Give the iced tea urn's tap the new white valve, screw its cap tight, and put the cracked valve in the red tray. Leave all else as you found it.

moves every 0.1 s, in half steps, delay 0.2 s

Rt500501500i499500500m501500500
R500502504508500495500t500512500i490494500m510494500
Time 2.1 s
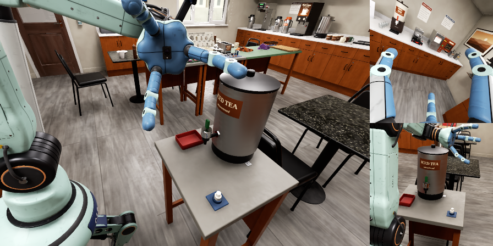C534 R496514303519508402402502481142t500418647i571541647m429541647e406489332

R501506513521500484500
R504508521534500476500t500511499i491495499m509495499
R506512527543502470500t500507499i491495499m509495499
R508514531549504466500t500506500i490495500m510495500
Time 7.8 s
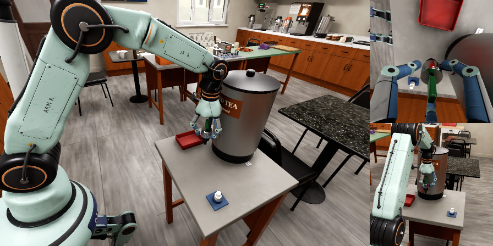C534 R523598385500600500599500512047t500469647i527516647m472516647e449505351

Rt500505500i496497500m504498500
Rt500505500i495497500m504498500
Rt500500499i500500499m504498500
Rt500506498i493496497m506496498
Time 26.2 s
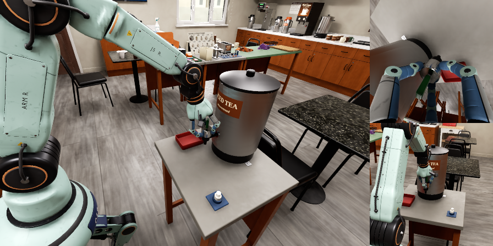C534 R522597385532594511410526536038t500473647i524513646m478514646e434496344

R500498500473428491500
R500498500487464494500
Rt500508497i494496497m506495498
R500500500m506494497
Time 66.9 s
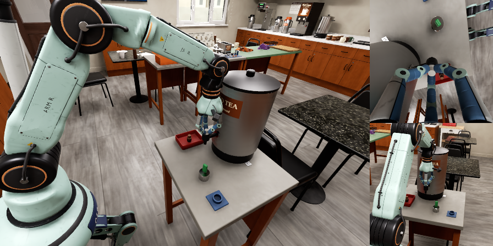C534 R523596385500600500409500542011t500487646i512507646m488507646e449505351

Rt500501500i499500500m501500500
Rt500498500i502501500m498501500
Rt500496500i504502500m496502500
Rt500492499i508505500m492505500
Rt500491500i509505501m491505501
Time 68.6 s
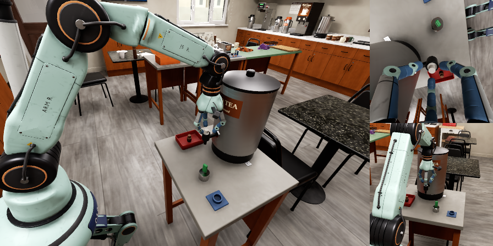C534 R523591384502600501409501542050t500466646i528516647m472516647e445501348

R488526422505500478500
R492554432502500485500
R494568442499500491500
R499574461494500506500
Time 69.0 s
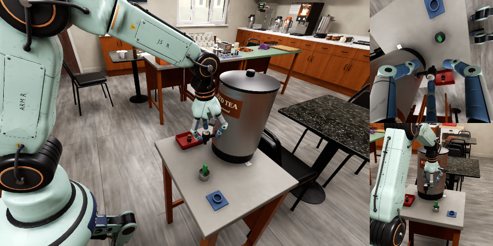C534 R521591370517598506410513543056t500464646i531518647m469518647e435496342

R502574477494500520500
R504568491492500529500
R503556498491500527500
R503532501495500518500
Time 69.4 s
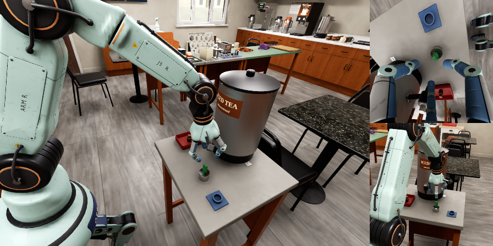C534 R521607361513599504410510542056t500464646i531518647m469518647e441498342

hold
hold
hold
R500532500
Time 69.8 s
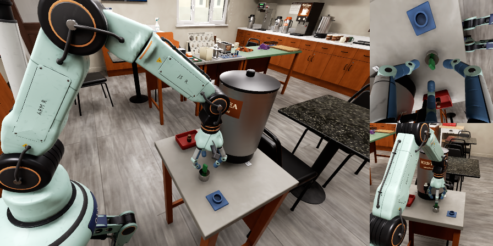C534 R521614361500600500409500542056t500464646i531518647m469518647e451504344

R500564500
R500572500
R499562498
R499548498
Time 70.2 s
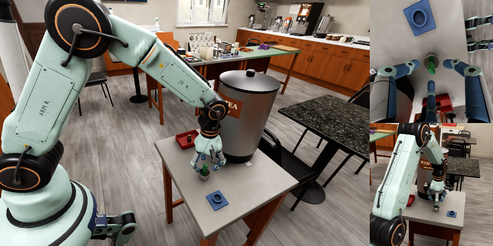C534 R521621361500600500409500542056t500464646i531518647m469518647e454506345

R500534500
R500520500
hold
hold
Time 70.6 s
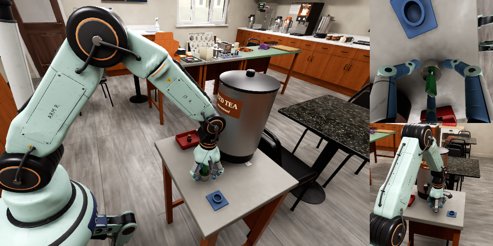C534 R521632361500600500409500542056t500464646i531518647m469518647e459511346

hold
Rt500504500i496497500m504498500
hold
Rt500504500i496497500m504498500
Rt500504500i495498500m504498500
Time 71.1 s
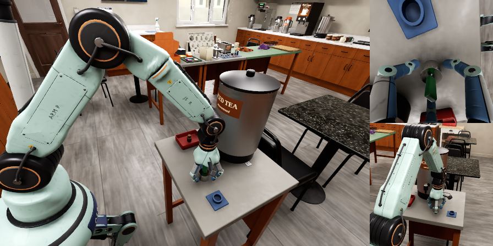C534 R521632361500600500409500542055t500465646i530518647m469517647e459510346

Rt500504500i495498500m504498500
Rt500504500i495498500m504498500
Rt500504500i496497500m504498500
Rt500504500i496497500m504498500
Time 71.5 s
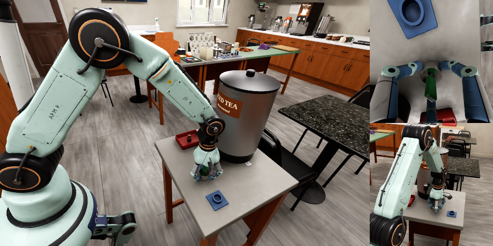C534 R521632361500600500409500542043t500470646i525515647m474515647e459510346

Rt500501500i498498499m502499499
Rt500505498i492495496m507496497
Rt500509497i487493494m512493495
Rt500511496i486492494m514492494
R498488501t500510496
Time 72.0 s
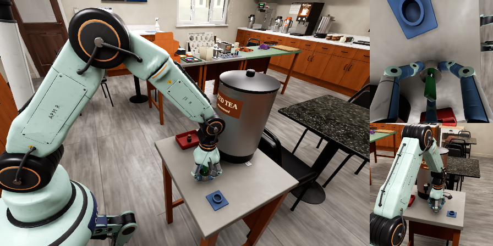C534 R521632361500600500409500542038t500473647i523513647m476514647e459510346

R498466501
R500446500501494494500
R497432499503488486500
R497424499503482479500
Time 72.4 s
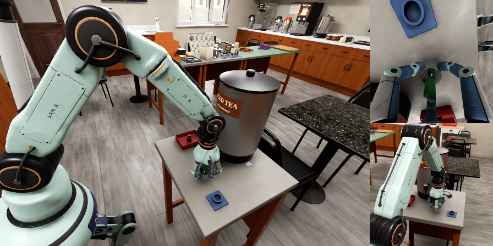C534 R521629361500600500409500542036t500474646i522512646m477513646e457509346

R494426499504480476500
R497424502502478477500
R500414507499478484500
R501408516497480495500
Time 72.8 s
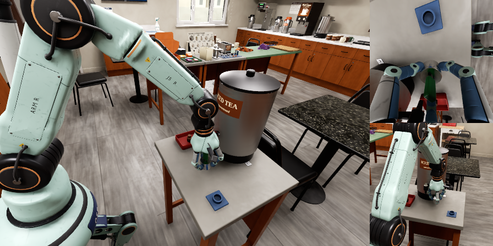C534 R520612361516599505405514529036t500474646i522512646m477513646e440498342

R503404524495482503500
R506416539495484510500
R509438558495484518500
R510464575494484520500
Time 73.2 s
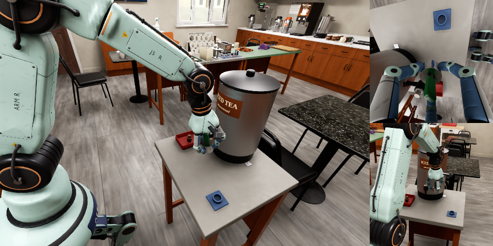C534 R521592365518598505403518514036t500474646i522512646m477513646e434495341

R512490585494486520500
R509514570495490518500
R506530546498494511500
R502534522499498506500
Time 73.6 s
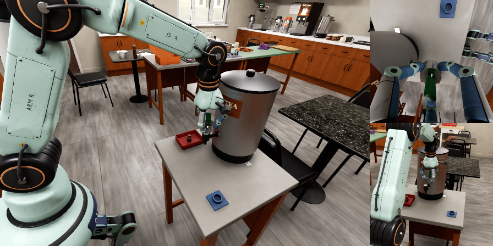C534 R522585379506600502400506504036t500474646i522512646m477513646e441499346

R502530506
R500520500502500499500
R500508500
hold
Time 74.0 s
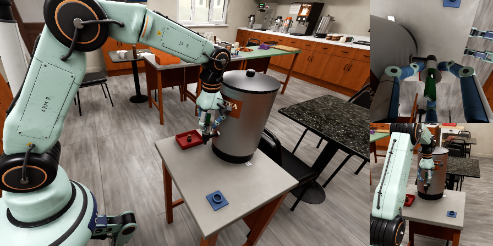C534 R523592385500600499400500501036t500474646i522512646m477513646e448503350

R500500500i486494494
hold
R499502498
R499508498
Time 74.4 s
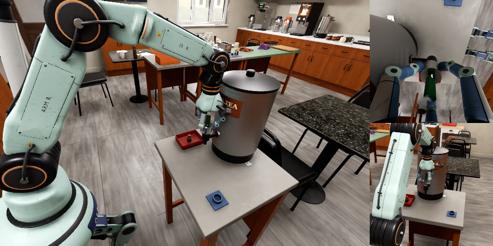C534 R523593385500600500400500501036t500474646i522513646m477513646e448503350

R500512500
R500512500500502500500
R500510500500510500500
R500508500500520500500t500506498i491495497m509495497
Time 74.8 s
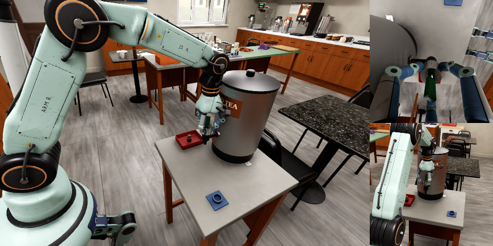C534 R522594385500600500400500501036t500474646i521513646m477513646e448504350

R500508500500530500500
R500506500500538500500
R500502500500548500500m509494496
R500500500501556502500
